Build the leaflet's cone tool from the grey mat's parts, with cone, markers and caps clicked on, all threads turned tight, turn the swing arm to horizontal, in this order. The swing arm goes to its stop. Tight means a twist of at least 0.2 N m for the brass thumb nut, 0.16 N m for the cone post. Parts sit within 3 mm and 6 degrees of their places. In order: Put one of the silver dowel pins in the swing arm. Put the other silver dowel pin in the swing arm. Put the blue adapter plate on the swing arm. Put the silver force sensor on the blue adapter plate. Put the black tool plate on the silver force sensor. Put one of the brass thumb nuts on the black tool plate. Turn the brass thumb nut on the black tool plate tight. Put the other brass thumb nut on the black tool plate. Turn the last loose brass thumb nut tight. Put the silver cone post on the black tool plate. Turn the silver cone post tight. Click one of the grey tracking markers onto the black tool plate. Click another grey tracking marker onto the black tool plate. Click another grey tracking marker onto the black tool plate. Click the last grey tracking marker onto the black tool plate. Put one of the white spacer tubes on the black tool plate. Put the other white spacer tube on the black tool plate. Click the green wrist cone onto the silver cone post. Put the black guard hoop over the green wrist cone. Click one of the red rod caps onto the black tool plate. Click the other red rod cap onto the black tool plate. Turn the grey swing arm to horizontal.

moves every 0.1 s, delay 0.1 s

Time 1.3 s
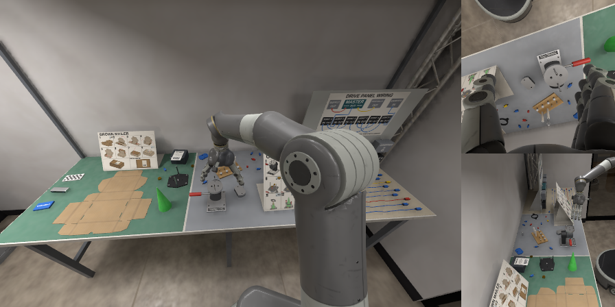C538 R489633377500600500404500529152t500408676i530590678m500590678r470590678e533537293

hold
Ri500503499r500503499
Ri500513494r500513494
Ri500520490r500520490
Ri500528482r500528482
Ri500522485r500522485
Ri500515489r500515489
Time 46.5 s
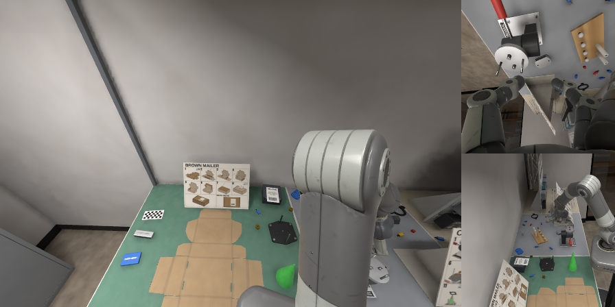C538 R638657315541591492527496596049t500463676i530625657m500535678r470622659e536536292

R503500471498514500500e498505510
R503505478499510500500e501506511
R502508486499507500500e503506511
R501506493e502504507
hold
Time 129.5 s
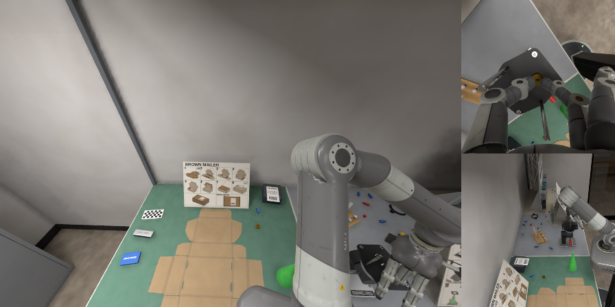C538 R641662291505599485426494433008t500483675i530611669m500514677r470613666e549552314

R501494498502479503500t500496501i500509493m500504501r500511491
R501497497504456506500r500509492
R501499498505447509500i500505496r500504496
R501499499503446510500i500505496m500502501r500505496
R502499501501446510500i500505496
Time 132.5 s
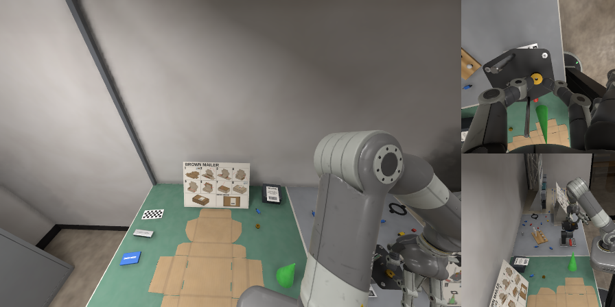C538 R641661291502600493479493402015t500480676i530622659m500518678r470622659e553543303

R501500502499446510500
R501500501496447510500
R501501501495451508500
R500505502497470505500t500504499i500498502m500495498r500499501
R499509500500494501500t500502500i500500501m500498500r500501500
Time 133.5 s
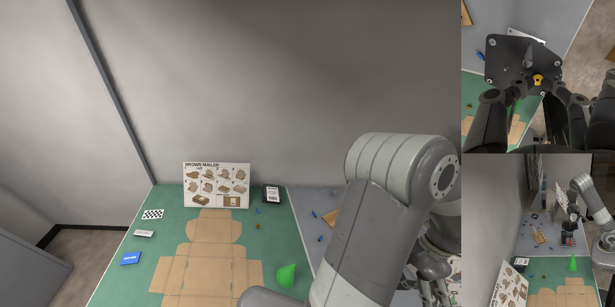C538 R641662291498600493514493401011t500481675i530619662m500515676r470616664e561538294

R498503501498555490500t500505499i500496503m500494498r500502499
R499503501496555490500t500506498i500494505m500493497r500502498
R500502501495552491500i500493505m500492497
R500498501496532495500t500504499i500498501m500495499r500503498
R500493500499507499500t500501500i500507494m500500501r500507495
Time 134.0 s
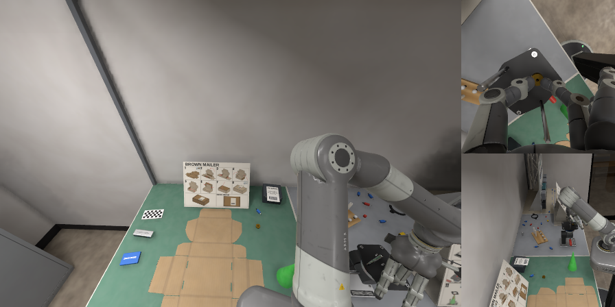C538 R641662291506599485426494434009t500482675i530612667m500514676r470615665e548552314

R501493498503479503500t500497501i500512490m500504501r500509493
R501497497505457507500t500495502i500511491m500506502
R501500498504447509500t500496501
R502500499503446510500
R501499501501446510500
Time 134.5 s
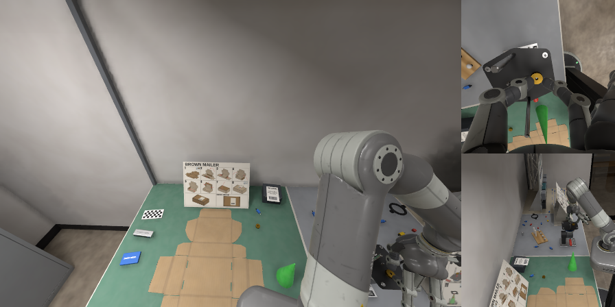C538 R641661291503600492469493405014t500480676i530623658m500518678r470624658e553542303

R501499501499446510500
R501500501496447510500
R501501502495451508500m500499500
R500505502497469505500t500503499i500499501m500495498r500499501
R500509500500494501500t500502500i500501500m500498500r500500499
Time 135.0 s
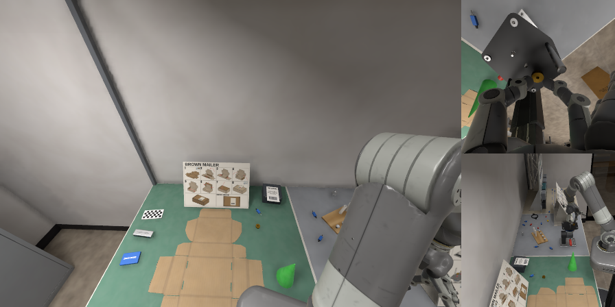C538 R641661291494599486566493425016t500479676i530624657m500518678r470625657e564537291

R500507499503523496500t500504499i500499501m500495498r500499501
R499503499505545493500t500504499i500494505m500495499r500496503
R498503499504554491500i500494505r500493506
R498503499502555490500i500497502
R498503500500555490500i500501500r500492506e476515530
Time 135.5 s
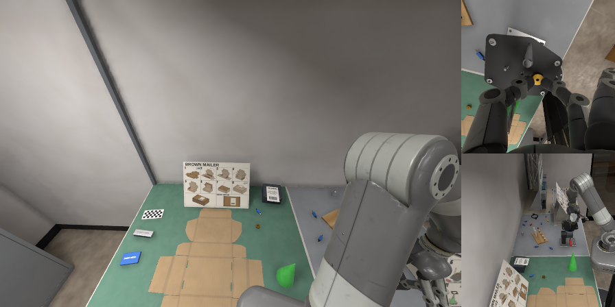C538 R641662291498600493514493401011t500481675i530616665m500515677r470619661e561538294

R499503501499555490500
R499503501496555490500t500505498i500501499m500494498r500493505
R500503501495552492500i500499501m500493498r500494504
R500498501496532495500t500503499i500501499m500496499r500499501
R500494500499507499500t500500501i500505495m500501500r500509494
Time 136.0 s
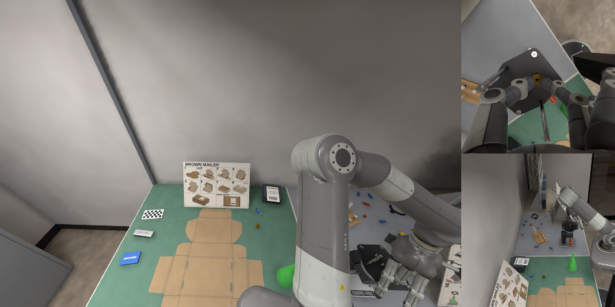C538 R641662291505599485426494433009t500482675i530616664m500514677r470610668e549552314

R501494498503479503500t500497501m500504501r500514489
R501497497505457506500t500496501r500512490
R501499498504448509500
R502499499503446510500m500502501
R502499501501446510500
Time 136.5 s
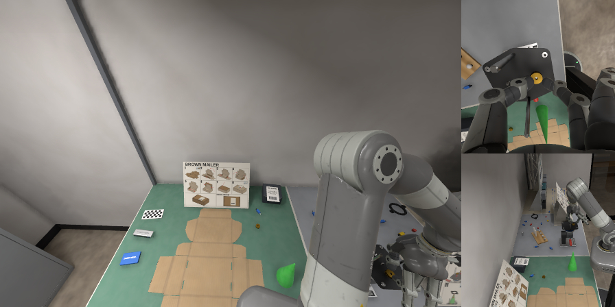C538 R641661291502600493479493402014t500480676i530615665m500517678r470624657e553543303

R501499501499446510500m500501500
R500500502496446509500
R501501502495450508500i500509492m500499500
R500505502497470505500t500503499i500508493m500494498r500498502
R500509500499495501500t500502500i500509492m500498500r500500501
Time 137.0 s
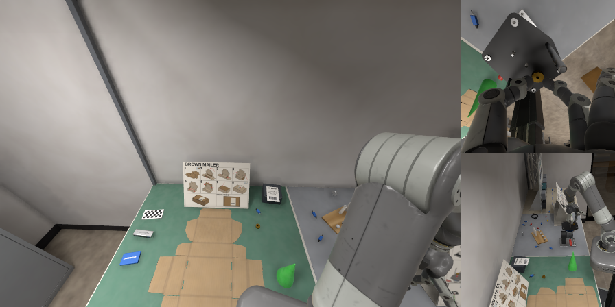C538 R641661291494599485570494429015t500480676i530617664m500518678r470625657e564537291

R500507498502523497500t500504499i500506495m500494498r500498502
R499503499505544493500t500505498i500501499m500494498r500493505
R498503499505553491500t500504499i500498502m500495499
R498503499503556490500i500496504r500496503
R498503500500556490500t500505498i500494505m500494498r500499500
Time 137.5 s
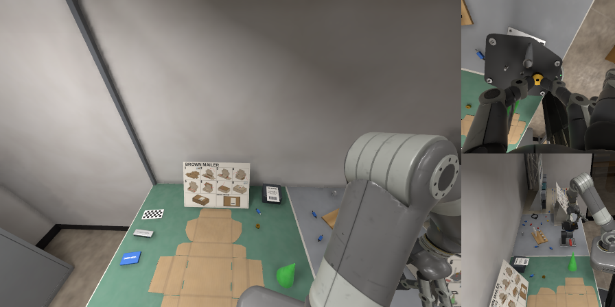C538 R641662291498600493515494401010t500481675i530619662m500514676r470614666e562539294

R498503501498555490500m500493498r500501499
R499503502496555490500t500506498i500495504m500492497r500501500
R500503502495552491500t500506498i500495503m500491497r500501500
R500503501496532495500i500495503r500499500
R501503500498511498500i500496502m500492497r500497502
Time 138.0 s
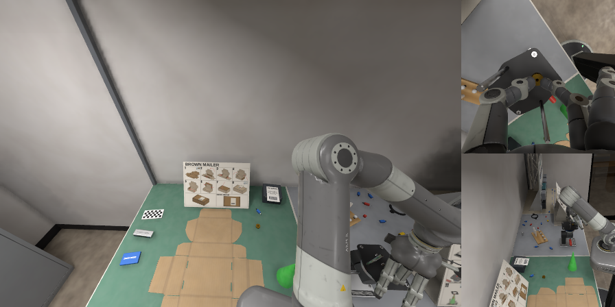C538 R641662291506599485426494433008t500483674i530611668m500514677r470612668e549552314

Rt500504499i500493504
R501503499500501500500i500492505m500493497
Ri500492505m500493498
R501502499t500503500i500494503m500494498r500503498
R500498499t500501500i500503498m500496499r500505496
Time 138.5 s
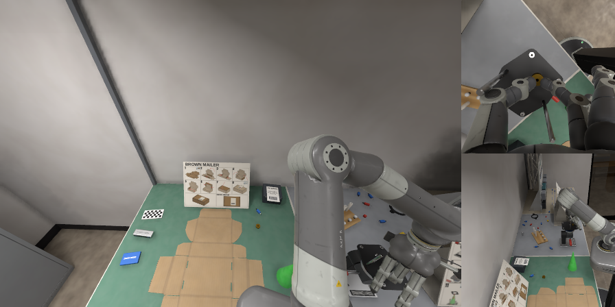C538 R641662291506599484423494437007t500484674i530601674m500514677r470606672e548555317

R500494499501496500500t500498501i500514491m500501500r500510493
R501494499503477503500t500495501i500521485m500505501r500517487
R501497498504457507500t500495502i500519486
R501499498504448509500t500496501i500513490r500509492
R502499499503446510500r500505495
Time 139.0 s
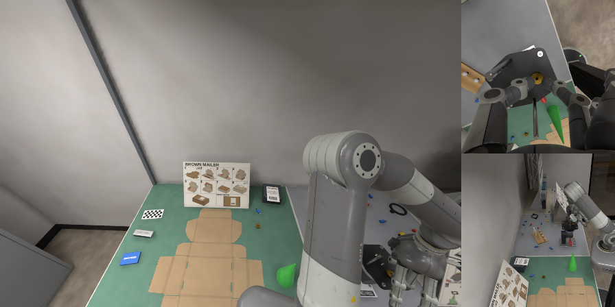C538 R641661291504599491459493409013t500481675i530621660m500517677r470621661e551546307

R501499501501446510500r500504496
R501499501499446510500r500503497
R501500501497446510500
R501501502495450509500r500505496
R501505502497470505500t500504499i500499501m500495499r500505495
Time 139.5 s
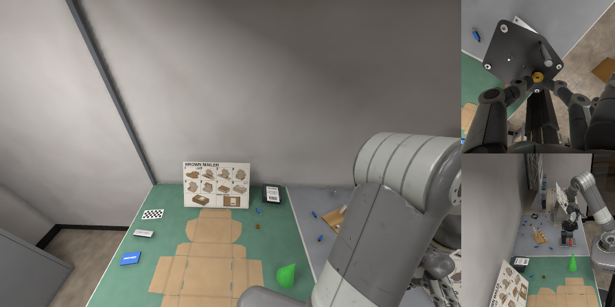C538 R641660291494599488559494420015t500479676i530625657m500518678r470618663e563537291

R500509500499494501500t500502500i500499500m500498500r500506494
R499507499502522496500t500505499i500498501m500493498r500503497
R499503498505545493500t500506498i500496504m500492497r500500499
R498503498505554491500t500504499i500497503m500495499r500499501
R498503499503555490500t500504499i500498502m500494499r500498501e480507520
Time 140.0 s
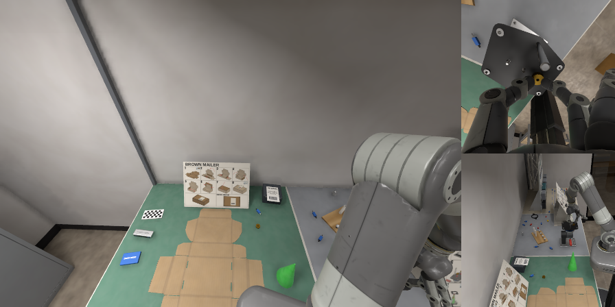C538 R642662291496600492535494407009t500482675i530619662m500514676r470617663e564538293

R498503500500556490500i500496503m500494498r500499501
R498503501498556490500t500505498i500495504m500493497r500497502
R499504501496555490500t500506498i500494504m500492497r500497502
R499502501494552492500t500505498i500494504m500493498r500497502
R500498501496532495500t500503499i500499500m500496499r500502499
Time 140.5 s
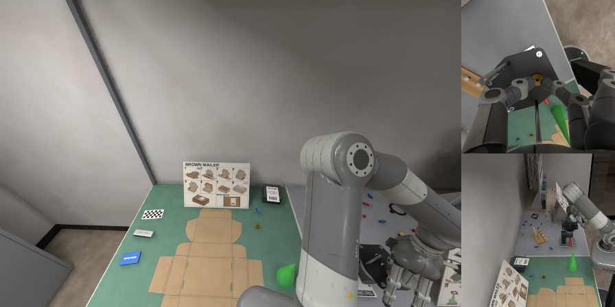C538 R641663291505599488436494423008t500482675i530612667m500514676r470612667e551548310

R501494500499507499500t500499500i500509493m500501500r500508493
R500494498503479503500t500496501i500513490m500504501r500510492
R501497498505457507500i500512491r500510492
R501499498504448509500r500507494
R502499499503446509500t500498501
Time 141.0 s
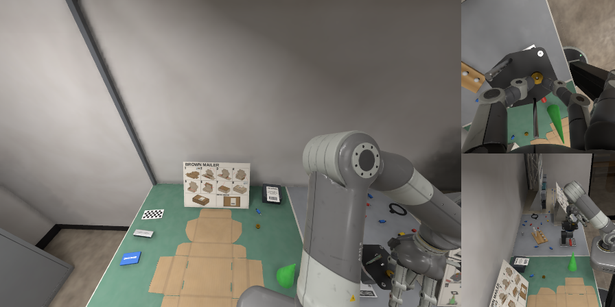C538 R641661291504600491459493409013t500481675i530624658m500517678r470623659e551546308

R502499501501446510500
R501499501499446510500i500502498
R501500501496446510500
R501501501495450508500i500502498
R500505502497470505500t500504499i500501499m500495499r500499501
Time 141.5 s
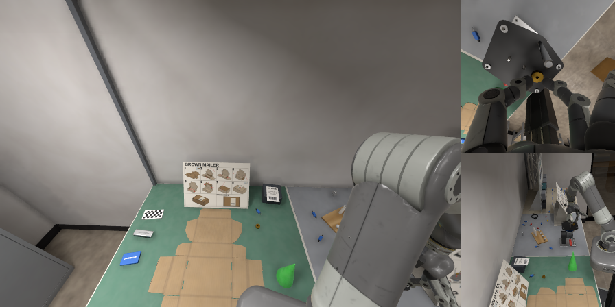C538 R641661291494599487559493420016t500479676i530623659m500518678r470625657e563538292

R499509500500494501500t500502500i500502498m500499500r500501500
R500507499503522496500t500504499i500501499m500494498r500498502
R499503498505545493500t500501500i500504497m500501501r500500499
R498503499504554491500t500502499i500503498m500499500r500499501
R498503499502556490500t500505499i500499500m500495499r500499500
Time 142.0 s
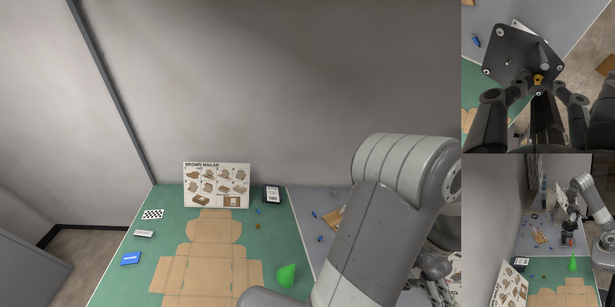C538 R642663291496600492535494407011t500481676i530623659m500515677r470622660e564538293

R498503500500556490500i500495504r500498502
R498503500499556490500i500493506r500495504
R499504501496555490500t500505498i500497502m500494498r500492506
R499503501495551492500t500505498r500493505
R500498501496532495500t500504499i500504497m500496499r500503498
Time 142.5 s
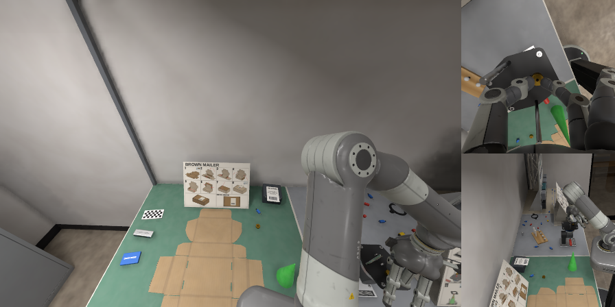C538 R641663291506599488436494423010t500481676i530614666m500514677r470613667e551547309

R501494499499508499500t500500499m500501501r500511492
R501494498502479503500t500497501i500513489m500504501r500510492
R501497498505456507500i500509492
R501499498505448509500i500505496r500506494
R502499499503446510500i500505496
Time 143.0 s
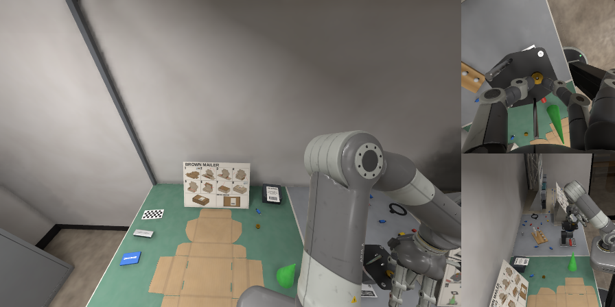C538 R641661291504600491459494409013t500481676i530620661m500517678r470620661e551546307

R501499501501446510500t500499500
R501499501499446510500
R501500501496446509500
R501501502495450508500t500501500r500501500
R500505502497470505500t500504499i500501499m500495499r500500501
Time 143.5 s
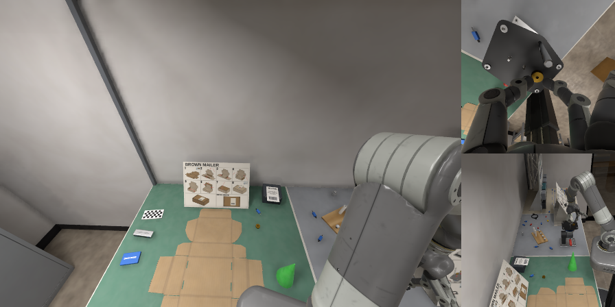C538 R641661291495599489551493414015t500480676i530623658m500518678r470624657e563537291

R499509500500495501500t500501500m500498500r500500501
R500507498502523497500t500503499i500501499m500495498r500498502
R499503498504544493500t500500501i500503497m500501501r500499500
R498503499504554491500r500501499
R498503499503556490500t500501499i500502498m500499500r500501499e480508518
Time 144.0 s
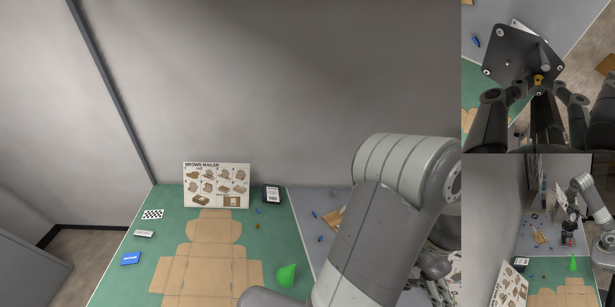C538 R641663291496600491535493407011t500481676i530622659m500515677r470622659e564538293

R498504499501555489500t500504498i500499501m500495498r500499500
R498504500498555490500i500496503r500496503
R499503501496556491500t500505499i500494505m500495499r500494505
R500503501494552492500t500505498i500494505m500494498r500496503
R500503501496532495500t500506498i500493505m500493498
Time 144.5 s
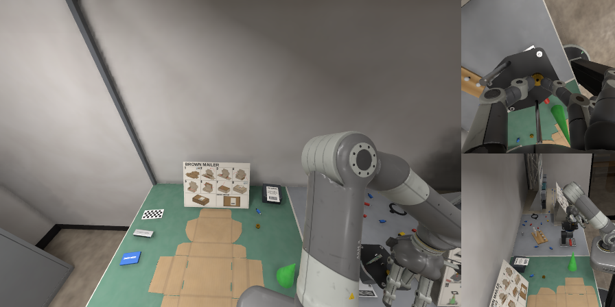C538 R641662291505599488436494423010t500482675i530618663m500515676r470614666e551547309

Ri500496503m500491497r500499501
Rt500507498i500496502m500490497r500499500
Ri500494504m500489496r500499500
R500502499m500490497r500499501
R500498499t500504499i500501500m500493498r500504498
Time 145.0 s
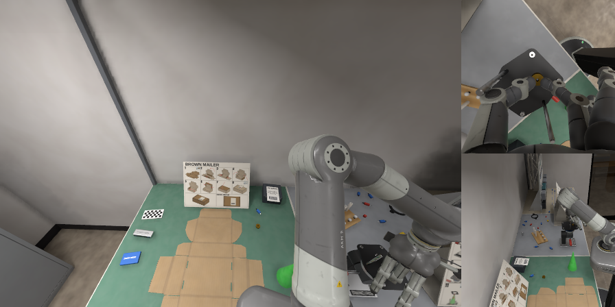C538 R641662291505599485423494436007t500483675i530609669m500514676r470610669e548554317

R500493499500497500500t500499500i500511492m500499500r500510493
R501494499502478503500t500494501m500505501r500512490
R501497499505457507500t500494502i500508494m500507502
R502499497505447509500r500508492
R502499498503446509500i500505496m500503501r500505496
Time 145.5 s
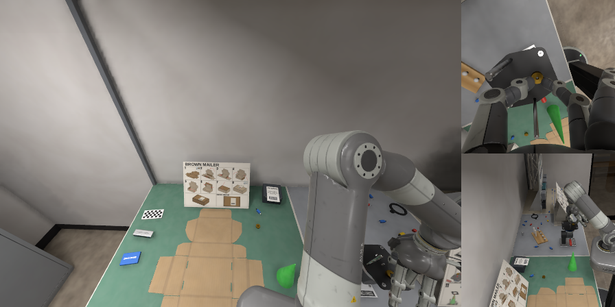C538 R641661291504600491459493409012t500481675i530618663m500517677r470619662e551546307

R501499501501446510500i500506494r500503497
R501500502499446510500t500499500r500505496
R501500501496447510500
R501501501495451508500t500501500m500499500
R500505502497469505500t500504499i500504497m500495498r500499501
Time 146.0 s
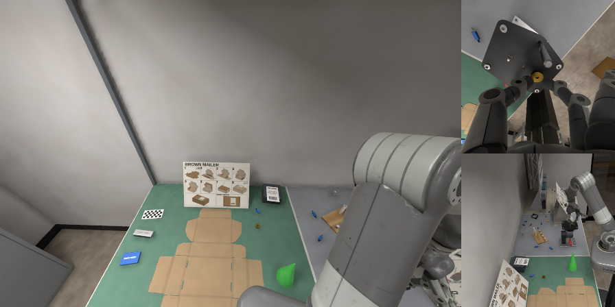C538 R641661291494599487559493419016t500479676i530620661m500518678r470624657e563537291

R499509500499494501500t500501500i500505495m500499500r500500499
R500507499502523497500t500504499i500504497m500495499r500498501
R499503499505545493500t500500501i500503497m500501501r500501499
R499503498505553491500t500502499i500501499m500499500r500501500
R499503499503555490500t500504499i500495504m500495499r500497503
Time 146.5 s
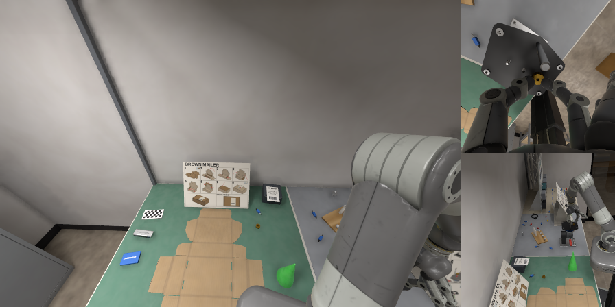C538 R641663291496600491535494407011t500481676i530624657m500515677r470624657e564538293

R498503500500556489500i500493506r500493506
R498503500498556490500t500505498i500492506r500493506e473523540
R499503501496555491500i500492506m500494498r500492506
R500503501494551492500i500494505m500495498r500493505
R500498500496532495500t500503499i500499501m500497499r500498501
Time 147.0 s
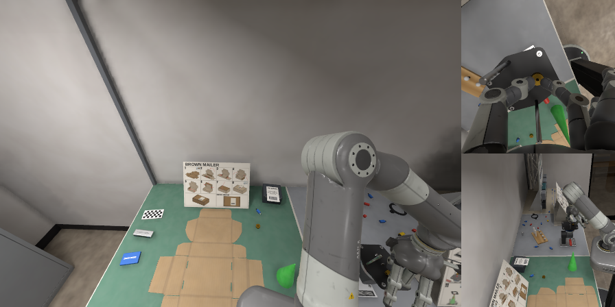C538 R641663291505599488436494423009t500482675i530615665m500514677r470616664e551547309

R501494499499508498500t500499500i500506495m500501500r500506495
R501494498502479503500t500496501i500511491m500504501r500511491
R500497498505456507500m500506502
R501499498505447509500
R502499499503446510500
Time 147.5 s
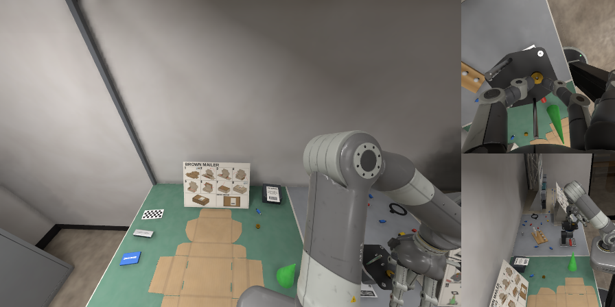C538 R641661291504600491459494409014t500480675i530624658m500517678r470623658e551546307

R502499501501446510500
R502500502499447510500
R501500501496447509500
R500501501495450508500m500499500
R500505501497470505500t500503499i500499501m500494498r500499501
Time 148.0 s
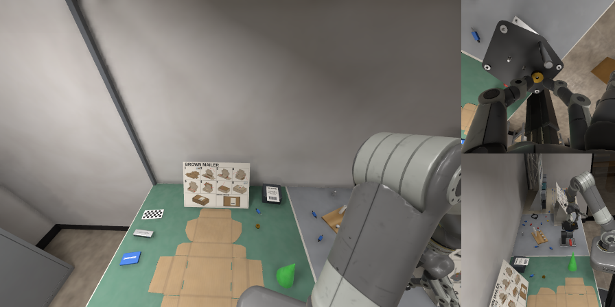C538 R641661291494599487559493419016t500480676i530624657m500518678r470624657e563537292

R500509500499494501500t500502500i500500499m500498500r500501500
R500507499502522497500t500504499i500498501m500494498r500499501
R499503499505544493500t500504499i500494505m500495499r500494505
R498503499505554491500r500493506
R498503499503555490500t500504499i500494505m500493498r500492506
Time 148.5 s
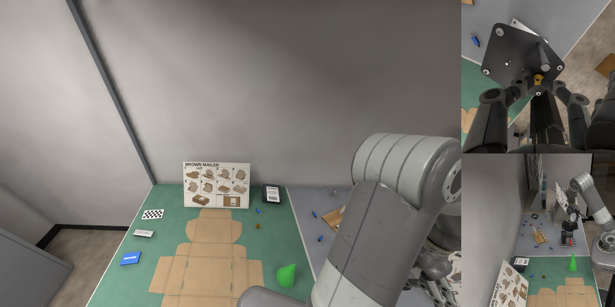C538 R641663291496600491536493407010t500481675i530621660m500515677r470621660e564538293

R498503500500555490500t500505498i500492506m500492497r500492506
R498503501498555490500t500506498i500492506m500491497r500492506
R499503502496555490500i500492505r500492505
R500503502495551491500i500492505r500492505
R500503501496532495500i500492505r500492505
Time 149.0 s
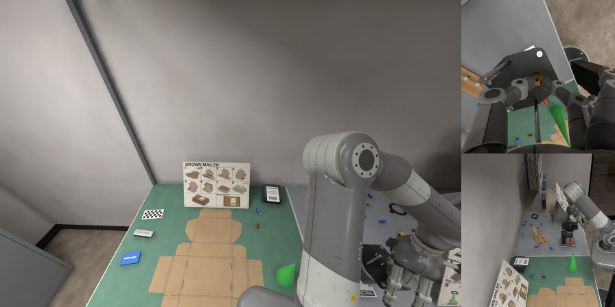C538 R641663291506599488437494423008t500483675i530610668m500514677r470609668e551547308

Ri500492505m500493497r500492505
R501503499500503500500t500503500i500492505m500494498r500492505
R500503499500501500500t500502500i500493504r500493503
R500502500m500495498r500496502
R500498499t500501500i500504497m500497499r500505497
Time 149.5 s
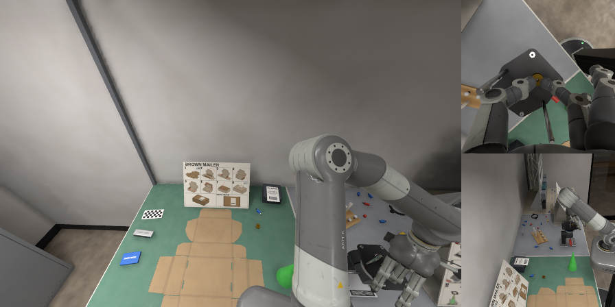C538 R641663291506599485423494436007t500484674i530600674m500514677r470599675e548554316

R500494499500497501500t500497501i500515491m500501500r500518489
R501494499503477503500t500495501i500516490m500505501r500523485
R501497499505457507500i500516489m500506502r500521485
R501499497504448509500t500497501i500515489
R502499499503446509500
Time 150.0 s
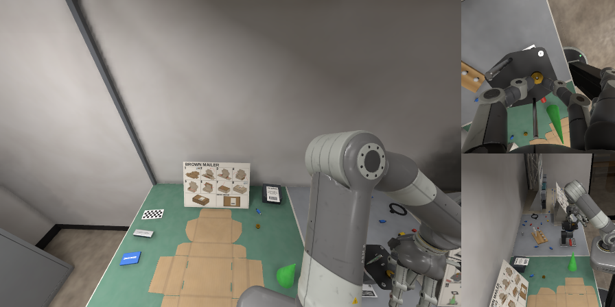C538 R641661291504600491460493409014t500480675i530616664m500517678r470621660e551545306

R501499501501446510500
R501499501499447510500
R501500501496447510500
R501501502495451508500m500499500
R500505502497470505500t500503499i500499501m500495498r500499501
